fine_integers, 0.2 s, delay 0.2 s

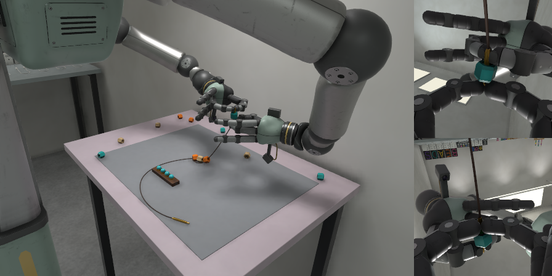R 437 -129 168, -33 95 0, -95 -33 1, 0, tips 0 -12 129, 23 87 141, 0 6 131, -23 78 145. L 439 -133 202, -32 -94 -8, 95 -32 -7, 0, tips 0 11 130, 23 -102 129, 0 -6 131, -23 -103 129. Base. Camera -137 -668 487, 60 67 -43, 75 -66 2
43672,-12888,16807,-14497,10440,14550,0,0,-1172,12917,2303,8677,14149,0,555,13095,-2303,7815,14522,43886,-13269,20194,14923,11480,-14462,0,0,1055,12976,2303,-10210,12940,0,-615,13145,-2303,-10292,12893,0,0,0

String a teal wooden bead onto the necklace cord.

43680,-12904,17007,-14491,10432,14552,109,0,-1269,12917,2303,8832,14076,0,657,13101,-2303,7778,14539,43906,-13270,20401,14924,11484,-14463,0,0,788,12719,2303,-9567,13476,0,-117,12762,-2303,-9631,13448,4,-2,1
